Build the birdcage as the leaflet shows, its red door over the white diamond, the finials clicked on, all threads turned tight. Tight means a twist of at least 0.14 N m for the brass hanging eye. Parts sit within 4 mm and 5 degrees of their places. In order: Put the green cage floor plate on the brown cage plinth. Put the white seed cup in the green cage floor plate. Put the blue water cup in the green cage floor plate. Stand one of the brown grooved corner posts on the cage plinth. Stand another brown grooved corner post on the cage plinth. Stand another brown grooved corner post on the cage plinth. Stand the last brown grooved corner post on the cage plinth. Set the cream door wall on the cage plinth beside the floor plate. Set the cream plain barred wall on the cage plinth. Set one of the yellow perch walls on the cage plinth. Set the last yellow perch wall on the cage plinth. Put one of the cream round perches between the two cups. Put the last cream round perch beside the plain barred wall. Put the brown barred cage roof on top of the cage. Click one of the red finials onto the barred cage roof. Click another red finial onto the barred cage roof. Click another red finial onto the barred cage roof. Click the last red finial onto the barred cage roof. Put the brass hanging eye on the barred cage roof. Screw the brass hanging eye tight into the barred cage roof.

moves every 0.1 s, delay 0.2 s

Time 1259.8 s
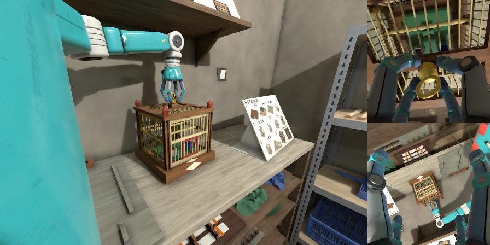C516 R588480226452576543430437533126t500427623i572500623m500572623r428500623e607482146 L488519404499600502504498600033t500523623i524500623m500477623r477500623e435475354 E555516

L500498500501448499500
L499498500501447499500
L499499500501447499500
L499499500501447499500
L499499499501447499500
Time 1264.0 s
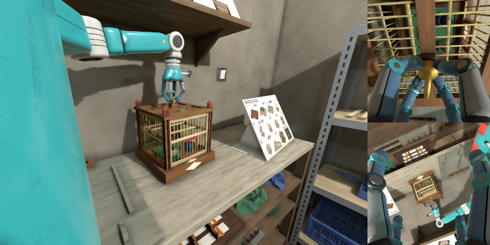C516 R588480226452576543430437533126t500427623i572500623m500572623r428500623e607482146 L488519404498600502594502466021t500517622i518500623m500483623r484500622e436474354 E555516

L499498499499553501500m501519490
L500498500499553501500m501519490
L500499500499553500500m501519490
L500499499499553500500m501519490
L499498499500553501500m501519490
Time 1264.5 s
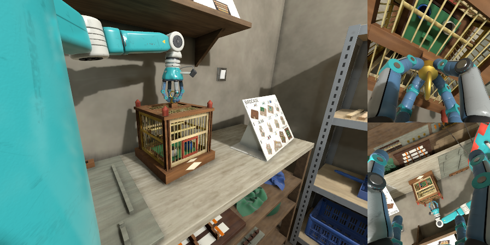C516 R588480226452576543430437533126t500427623i572500623m500572623r428500623e607482146 L488519404498600502532502405020t500517622i518500623m500483623r484500622e436474354 E555516

L499498500500552501500m502519490
L499499500500535501500t500487494m502519490
L499498499500514500500m502519490
Lm502519490
Li480501490m502519490r517501491
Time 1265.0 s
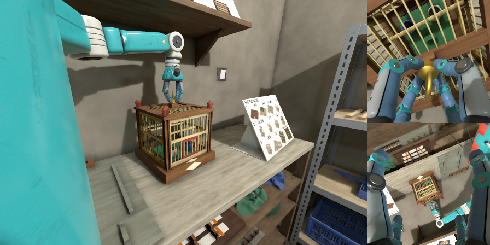C516 R588480226452576543430437533126t500427623i572500623m500572623r428500623e607482146 L488519404498600502445501416020t500517622i518500623m500483623r484500622e435474354 E555516

Lt500489495i483501492m501517492r515501493
Lt500495498i493500497m501507497r506500497
Lt500501500i501500500m500499500r499500500
L500499500t500502500i502500500m500498500r498500500
L500499500500498500500t500503500i503500500m500497500r497500500
L500499500500482500500t500503500m500497500r497500500
L499499499500461500500i502500500
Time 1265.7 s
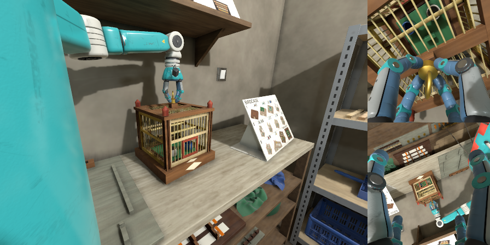C516 R588480226452576543430437533126t500427623i572500623m500572623r428500623e607482146 L488519404499600502445501417025t500520623i521500623m500481623r482500623e435474354 E555516

L499499499501450499500
L499499499501448499500m500498500r498500500
L499498500501448499500t500501500r498500500
L500498500501447499500m500498500r498500500
L500499499501447499500r498500500
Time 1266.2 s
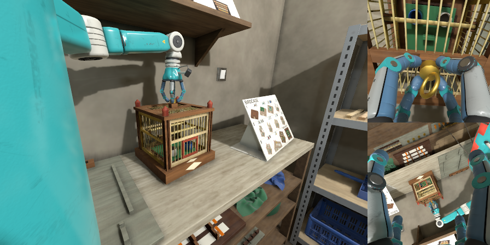C516 R588480226452576543430437533126t500427623i572500623m500572623r428500623e607482146 L488519404498600502519502402030t500522623i523500623m500478623r479500623e436474354 E555516

L499499499501447499500
L499498500501447499500
L499498500501447499500
L499499499501447499500
L499499499501448499500
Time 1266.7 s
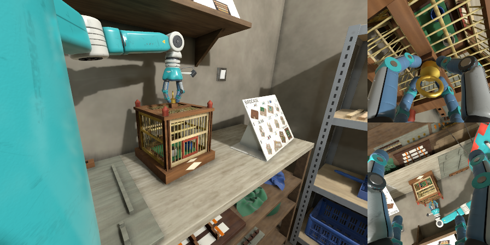C516 R588480226452576543430437533126t500427623i572500623m500572623r428500623e607482146 L488519404498600502593502464033t500523623i523500623m500477623r477500623e436474354 E555516

L499499499501447499500
L500499500501447499500
L500498500501447499500
L500498499501447499500
L499498499501448499500
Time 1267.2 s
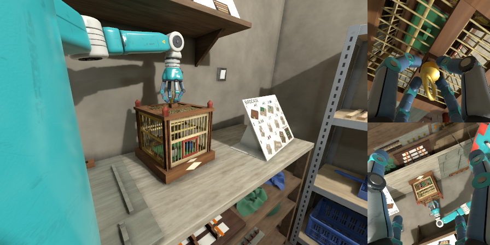C516 R588480226452576543430437533126t500427623i572500623m500572623r428500623e607482146 L488519404499600502587500550033t500523623i523500623m500477623r477500623e435474354 E555516

L499499500501448499500
L499499500501447499500
L499499499500447499500
L499499499500447499500
L500499499501447499500
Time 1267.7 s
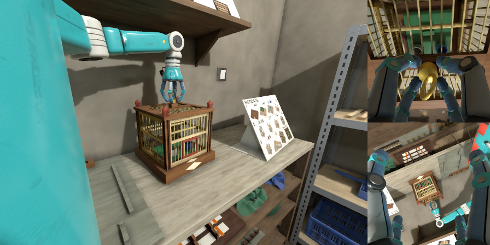C516 R588480226452576543430437533126t500427623i572500623m500572623r428500623e607482146 L488519404499600503495497600033t500523623i523500623m500477623r477500623e435474354 E555516

L500498500501447499500
L499498500501448499500
L499498499501447499500e500504501
L499499499501447499500
L499499500501447499500
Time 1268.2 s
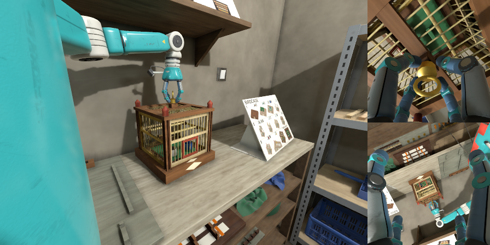C516 R588480226452576543430437533126t500427623i572500623m500572623r428500623e607482146 L488519404499600502413498550033t500523623i523500623m500477623r477500623e435475354 E555516

L500499500500449499500
L500498500500465499500
L499499499500486500500
L499499499
hold
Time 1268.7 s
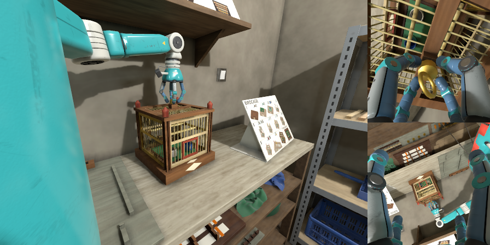C516 R588481226452576543430437533126t500427623i572500623m500572623r428500623e607483145 L488520404499600502404499472033t500523623i523500623m500477623r477500623e436477354 E555516

L500498500500500500500t500498500i497500500m500503500r502500500
Lt500495500i495500500m500506500r505500500
Li495500500
L499499499t500495500i494500500m500506500r505500500
Lt500495500i500500499m500506499r505500500
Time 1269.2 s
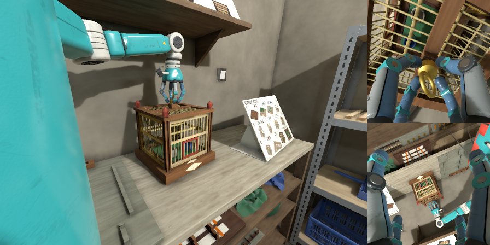C516 R588481226452576543430437533126t500427623i572500623m500572623r428500623e607483145 L488520404498600502404499471027t500520623i520500624m500480624r479500623e436477355 E555516

Lt500501500m500501499r505500500
Lt500498499i496500498m500504498r502500499
Lt500493496i487500495m500511495r508500496
L499499500500501500500t500488495i482500493m500516493r513500493
L499499500500518500500i484500493
